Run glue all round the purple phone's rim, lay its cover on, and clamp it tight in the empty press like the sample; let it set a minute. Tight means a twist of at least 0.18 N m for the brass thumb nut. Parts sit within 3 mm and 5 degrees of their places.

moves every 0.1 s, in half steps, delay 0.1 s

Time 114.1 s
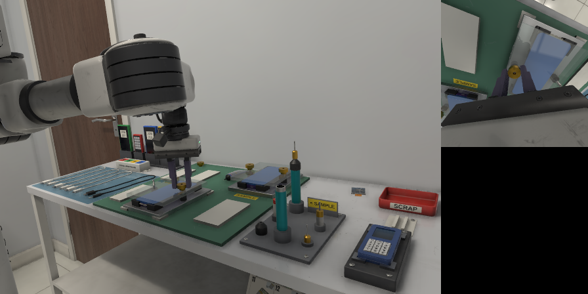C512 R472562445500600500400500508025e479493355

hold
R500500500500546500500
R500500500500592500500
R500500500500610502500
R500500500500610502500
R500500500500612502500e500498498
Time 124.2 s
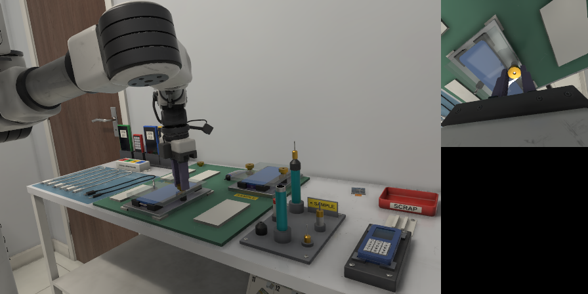C512 R472562445501600500548500412025e478483357

R500500500500612502500
R500502500500612502500
R500502500500612502500
R500502500500612502500e498490502
R500502500500612502500
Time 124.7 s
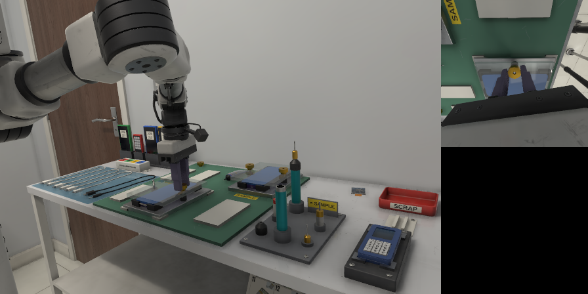C512 R472562445500600500450500414025e478479358

R500502500500604502500
R500500500500566502500
hold
hold
hold
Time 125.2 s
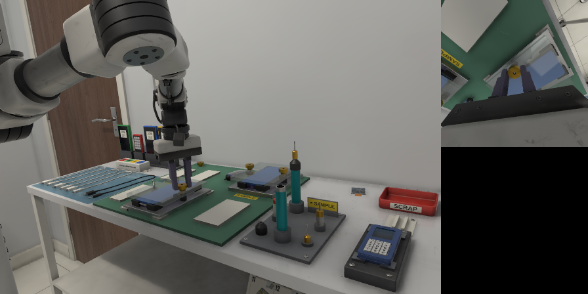C512 R472562445500600500409500457025e477476359

R500500500500500500510
R500500500500500500508
hold
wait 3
R500500500500476500500
R500500500500432500500
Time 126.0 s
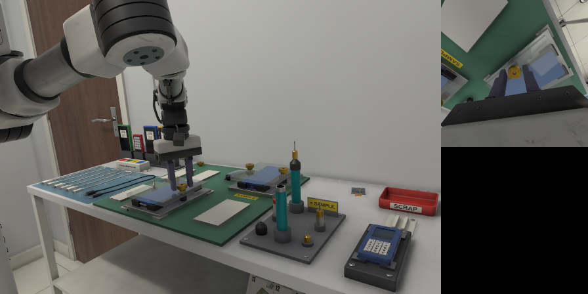C512 R472562445500600500410500456033e477476359

R500500500500400500500
R500500500500390498500e504522494
R500500500500388498500
R500502500500388498500
R500500500500390498500
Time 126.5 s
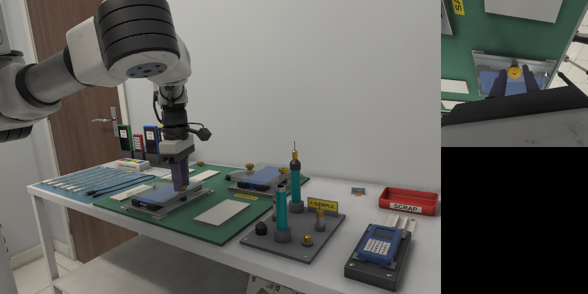C512 R472562445500600500481500402033e478480358

R500500500500390500500
R500500500500388500500
R500500500502388498500
R500500500502388498500e500520494
R500500500500388498500
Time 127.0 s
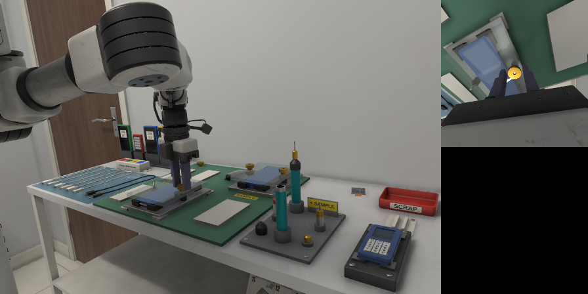C512 R472562445500600500574500433033e478483357

R500500500500388500500
R500500500500390500500
R500500500500390498500
R500500500500388498500
R500500500500388498500
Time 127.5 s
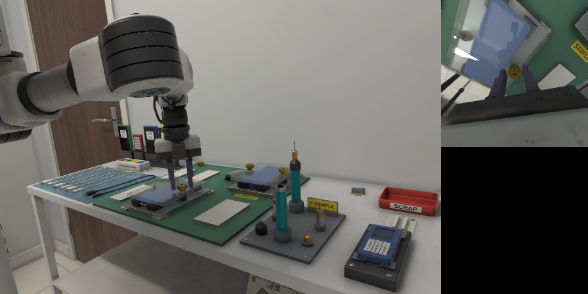C512 R472562445500600500596500529033e479487356

R500500500500388500500
R500500500500388500500
R500500500502390500500e500516496
R500500500502390498500
R500500500500388498500
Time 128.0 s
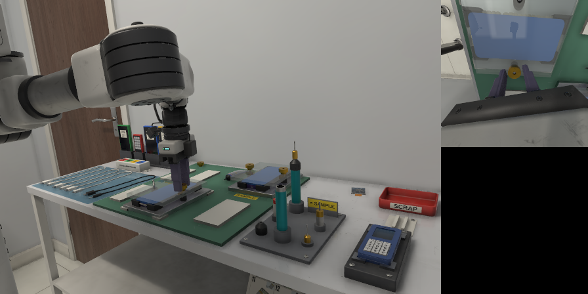C512 R472562445500600500525500597033e479490356

R500500500500388498500
R500500500500388500500
R500500500500388498500
R500500500500388498500
R500500500500390498500e502516502
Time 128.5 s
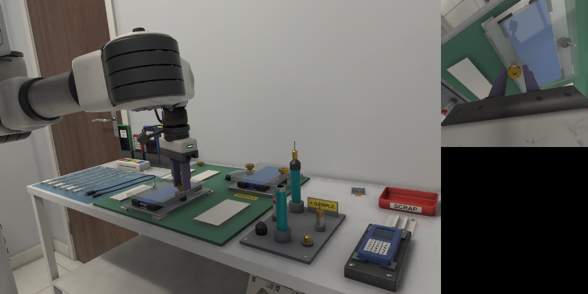C512 R472562445500600500429500571033e479492355

R500500500500390500500
R500500500500414500500
R500500500500456500500
hold
hold
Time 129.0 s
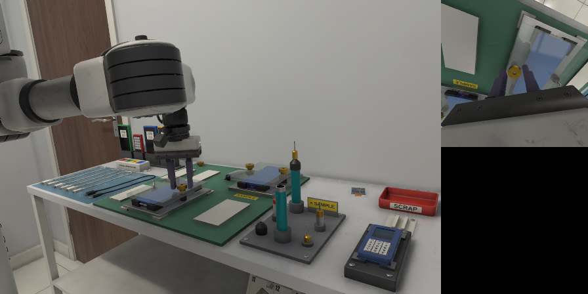C512 R472562445499600500400499508033e479494355

R500500500500500500467
hold
hold
hold
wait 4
R500500500500546500500
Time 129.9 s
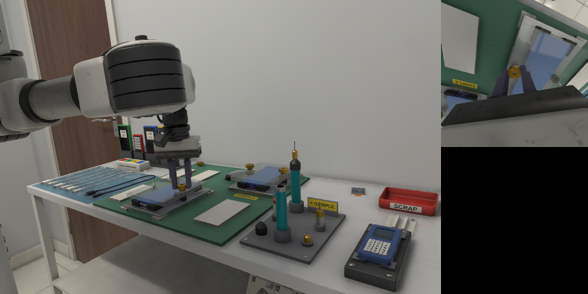C512 R472562445499600500400499508025e479494355

R500500500500590500500
R500500500500608500500
R500500500500608502500
R500500500500610502500
R500500500500610502500
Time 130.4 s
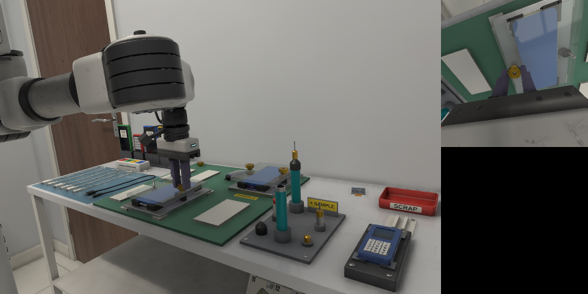C512 R472562445500600500430500572025e479492355

R500500500500610502500
R500500500500610502500
R500500500500610502500
R500500500500608502500e500500502
R500500500500608502500
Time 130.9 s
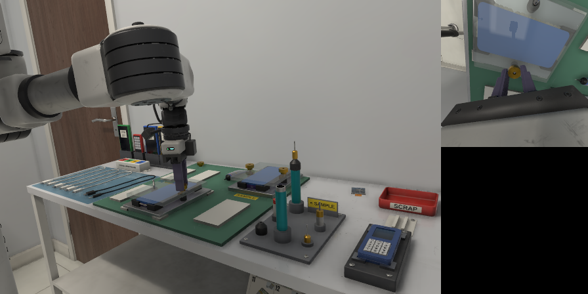C512 R472562445500600500514500599025e479489356

R500500500500610502500
R500500500500610502500
R500500500500610502500
R500500500500610502500
R500500500500602502500
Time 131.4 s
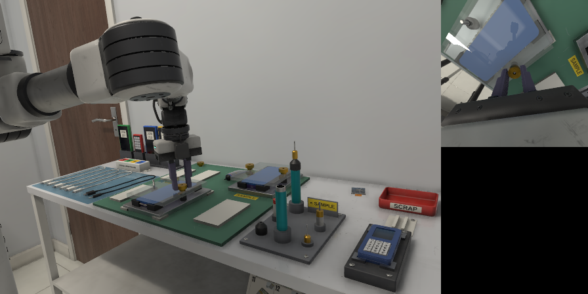C512 R472562445500600500591500541025e479488356

R500500500500564502500
R500500500500526502500
hold
hold
R500500500500502500512
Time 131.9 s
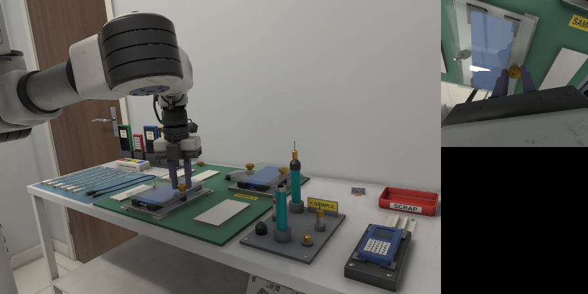C512 R472562445500600500599500484026e479486356

hold
hold
hold
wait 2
R500500500500492500500
R500500500500456500500
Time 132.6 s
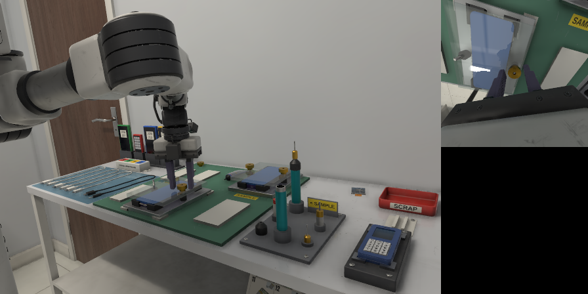C512 R472562445500600500599500483038e479486356

R500500500500418498500
R500500500500398498500
R500500500500394498500
R500500500500394500500e502518500
R500500500500394500500
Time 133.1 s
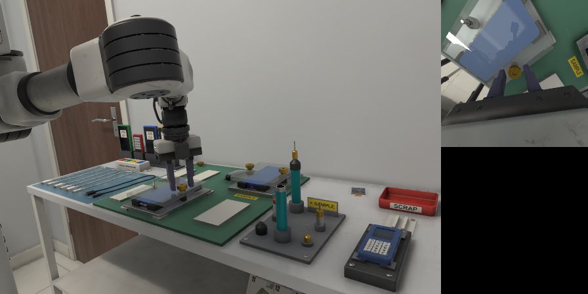C512 R472562445500600500586500551038e479488356

R500500500500394498500
R500498500500402498500
R500482500500438500500
R502466504500474500500
R502462530500486500500
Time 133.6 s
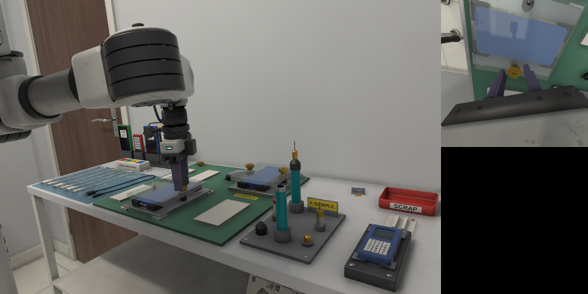C512 R472561446500600500519500598038e479490356

R502468562500480500500
R504482586500472500500
R506498597500468500500
R505504603500466500500
R505506603500464500500
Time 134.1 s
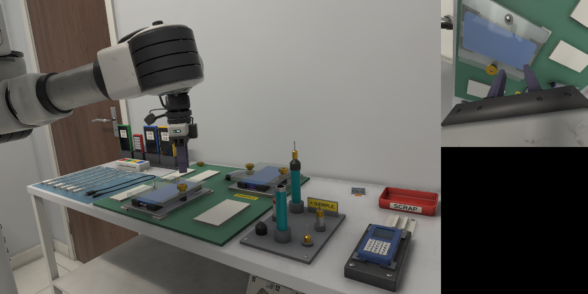C512 R473554462500600500498500600038e485488372

R505506603500464500500
R505506603502466498500
R505506603502466498500
R505506603502466500500
R505506603500466500500
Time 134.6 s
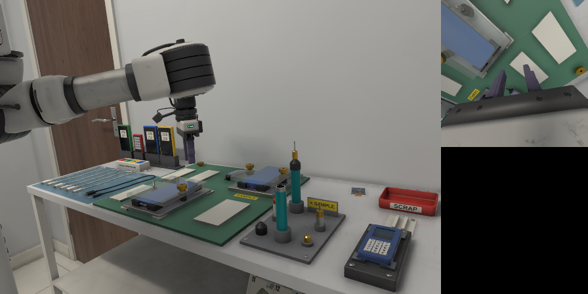C512 R474556490500600500466500594038e488491400

R505506603502464498500
R505506603502464498500
R506506601502466500500
R506506599500468500500
R506506591500470498500
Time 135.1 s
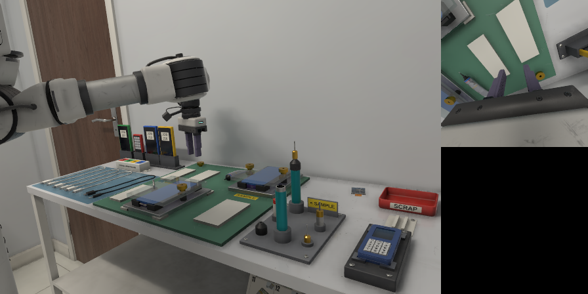C512 R475557518499600500437500578038e482495427

R504504564502478498500
R504502538502486498500
R505500518
R503500510500496500500
R502502504500498500500
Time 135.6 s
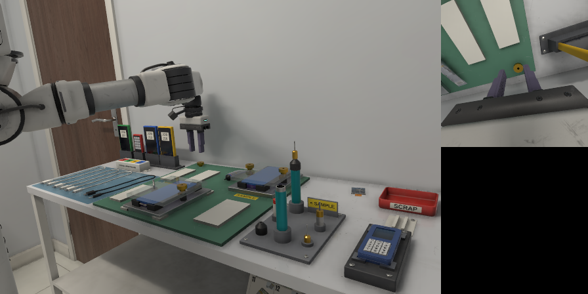C512 R476558533500600500424500565038e475497442

R500500502
hold
hold
R504512506500494500500
R505524512500488500500
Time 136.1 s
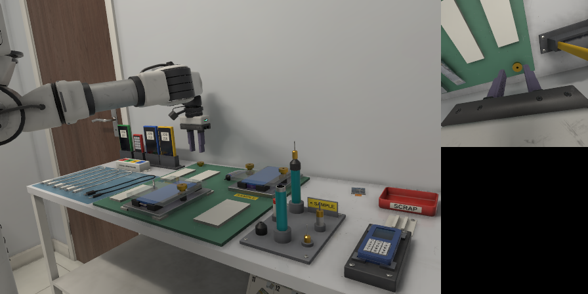C512 R476558534500600500423500564038e474497443

R505534516500486500500
R505538516502486500500
R503536510502490500500
R504532504
R500528502
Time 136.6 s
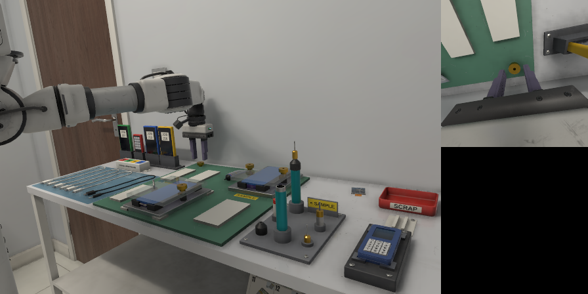C512 R477566537500600500417500556038e472501446

R500522500
R500512500
R500504500
hold
hold
R500500500500500500462
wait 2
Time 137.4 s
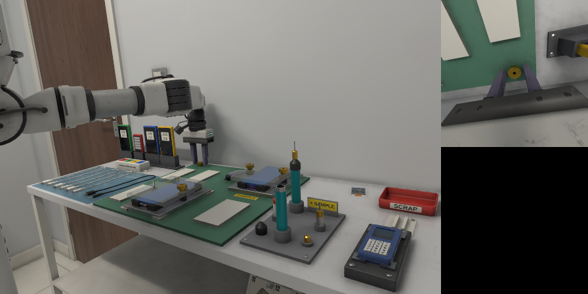C512 R477571537500600500417500556038e472504447

hold
hold
hold
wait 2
R500480500
R500458498
